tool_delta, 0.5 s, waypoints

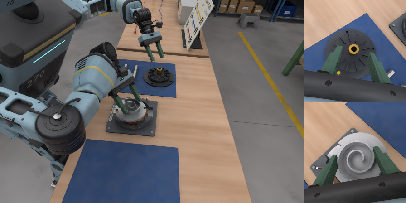R -48 506 499, 49 79 -37, -59 -1 -81, 71. L 54 494 835, 40 75 -52, -79 -1 -61, 52. Camera 606, 4 70 72, 100 -6 0

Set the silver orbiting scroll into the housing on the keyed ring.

R490469491484500520490 L500500500
